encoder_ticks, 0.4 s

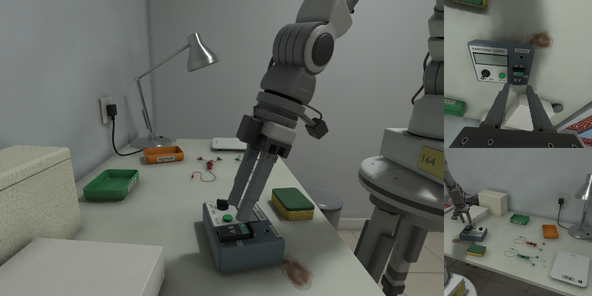R joints -28 36 -3 107 -7 18 19, 523 223 830, 32 8 -94, -23 97 0, 36. Torso joints 226. Camera 559 552 1019, -2 -96 -28, -100 2 2
1729,2460,2013,3266,1968,2253,2265,36,226

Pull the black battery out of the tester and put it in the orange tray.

1729,2486,2010,3269,1967,2224,2266,36,226
